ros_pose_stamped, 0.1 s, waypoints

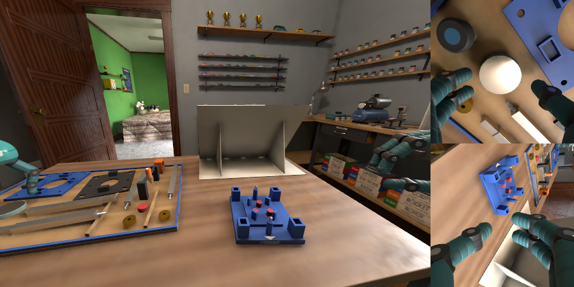R 515 -187 159, 3 81 -59, 2 59 81, 22, tips 0 -20 146, 12 19 146, -12 19 146. L 306 627 49, -1 0 -100, 98 -19 -1, 67, tips 0 43 146, 12 -42 147, -12 -41 147. Base. Head 19 17. Camera 196 31 285, 90 32 -30, 33 -94 0
right_pose: {position: {x: 0.5155, y: -0.1871, z: 0.1589}, orientation: {x: 0.018, y: 0.891, z: 0.454, w: 0.010}}
right_gripper: {position: 0.0221}
right_thumb: {thumb_x: 0.0000, thumb_y: -0.0204, thumb_z: 0.1456}
right_index: {index_x: 0.0115, index_y: 0.0189, index_z: 0.1465}
right_middle: {middle_x: -0.0115, middle_y: 0.0189, middle_z: 0.1465}
left_pose: {position: {x: 0.3057, y: 0.6270, z: 0.0494}, orientation: {x: -0.772, y: -0.635, z: 0.003, w: 0.001}}
left_gripper: {position: 0.0672}
left_thumb: {thumb_x: 0.0000, thumb_y: 0.0425, thumb_z: 0.1457}
left_index: {index_x: 0.0115, index_y: -0.0421, index_z: 0.1469}
left_middle: {middle_x: -0.0115, middle_y: -0.0414, middle_z: 0.1466}
base: {forward: 0.0000, left: 0.0000, turn_left: 0.000}
head: {pan: 0.339, tilt: 0.301}

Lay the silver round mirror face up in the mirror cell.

right_pose: {position: {x: 0.5155, y: -0.1874, z: 0.1594}, orientation: {x: 0.018, y: 0.891, z: 0.454, w: 0.010}}
right_gripper: {position: 0.0220}
right_thumb: {thumb_x: 0.0000, thumb_y: -0.0205, thumb_z: 0.1449}
right_index: {index_x: 0.0115, index_y: 0.0188, index_z: 0.1462}
right_middle: {middle_x: -0.0115, middle_y: 0.0188, middle_z: 0.1462}
left_pose: {position: {x: 0.3067, y: 0.6267, z: 0.0256}, orientation: {x: -0.770, y: -0.638, z: 0.001, w: 0.002}}
left_gripper: {position: 0.0677}
left_thumb: {thumb_x: 0.0000, thumb_y: 0.0428, thumb_z: 0.1457}
left_index: {index_x: 0.0115, index_y: -0.0424, index_z: 0.1469}
left_middle: {middle_x: -0.0115, middle_y: -0.0417, middle_z: 0.1466}
base: {forward: 0.0001, left: -0.0004, turn_left: -0.001}
head: {pan: 0.330, tilt: 0.302}
